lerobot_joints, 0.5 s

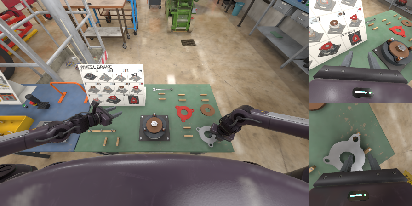R joints 77 78 -120 113 -55 -25 -26, 306 -384 26, 0 -14 -99, -53 -84 12, 48. L joints 34 87 -82 123 5 -5 -118, 433 226 138, 64 -50 -59, -62 -79 0, 46. Torso joints 890. Base. Head 0 57. Camera 124 0 708, 54 0 -84, 0 -100 0
{"right_j1.pos": 76.8, "right_j2.pos": 77.6, "right_j3.pos": -119.6, "right_j4.pos": 113.0, "right_j5.pos": -54.8, "right_j6.pos": -24.8, "right_j7.pos": -26.5, "right_grip.pos": 43, "left_j1.pos": 33.7, "left_j2.pos": 87.4, "left_j3.pos": -82.4, "left_j4.pos": 123.0, "left_j5.pos": 5.2, "left_j6.pos": -5.2, "left_j7.pos": -118.5, "left_grip.pos": 42, "t1.pos": 890.5, "forward.pos": 0.0, "left.pos": 0.0, "turn_left.pos": 0.0, "pan.pos": -0.1, "tilt.pos": 57.2}

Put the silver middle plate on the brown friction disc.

{"right_j1.pos": 76.6, "right_j2.pos": 77.6, "right_j3.pos": -119.6, "right_j4.pos": 113.0, "right_j5.pos": -54.7, "right_j6.pos": -24.9, "right_j7.pos": -26.4, "right_grip.pos": 9, "left_j1.pos": 33.7, "left_j2.pos": 87.4, "left_j3.pos": -82.4, "left_j4.pos": 123.0, "left_j5.pos": 5.1, "left_j6.pos": -5.2, "left_j7.pos": -118.5, "left_grip.pos": 42, "t1.pos": 890.4, "forward.pos": -0.2, "left.pos": 0.1, "turn_left.pos": 0.0, "pan.pos": -0.1, "tilt.pos": 57.2}
